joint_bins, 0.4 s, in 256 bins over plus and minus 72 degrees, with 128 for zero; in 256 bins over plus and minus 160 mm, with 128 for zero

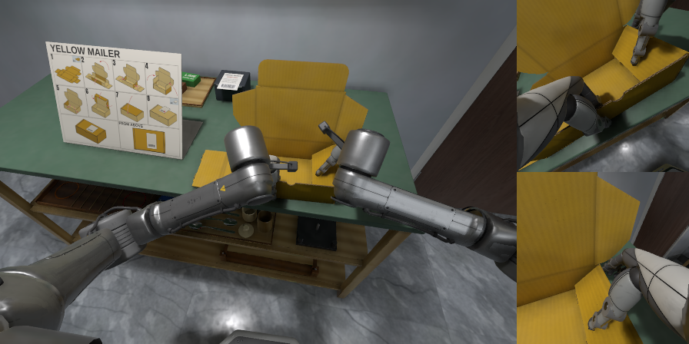R joints 42 43 -58 122 16 -95 123, 626 -138 55, 27 34 -90, 75 -66 -3, 97, tips 9 -6 133, 25 106 137, 7 108 135, -11 108 131. L joints 35 23 -49 123 25 -101 71, 523 15 18, -21 -16 -96, -98 7 20, 0, tips 17 -40 134, 24 -53 135, 7 -54 132, -11 -53 130. Torso joints 627. Base. Camera 130 9 562, 64 8 -76, 12 -99 0

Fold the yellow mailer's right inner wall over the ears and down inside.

138 118 130 119 153 95 147 181 128 127 128 128 119 128 128 117 128 128 117 128 128 128 128 128 128 128 128 0 128 128 128 128 128 128 128 128 128 128 128 128 128 128 128 128
